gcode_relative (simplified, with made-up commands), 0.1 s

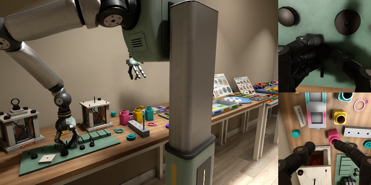R 478 -197 324, -1 0 -100, -100 7 1, 29, tips 0 -24 145, 23 103 129, 0 23 146, -23 101 131. L 373 334 30, 0 0 -100, 10 100 0, 20, tips 0 17 144, 23 -14 145, 0 -20 147, -23 -14 145. Base. Camera -416 543 426, 74 -65 -18, -66 -75 -2

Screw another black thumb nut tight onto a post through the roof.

T1 G91 G1 X0.0 Y0.0 Z0.0 A0.0 B0.0 C0.0 S29.8
T2 G91 G1 X0.6 Y-0.8 Z10.9 A0.0 B0.0 C0.0 S4.5
T2 M100 (middle) 0.0 1.2 -0.9
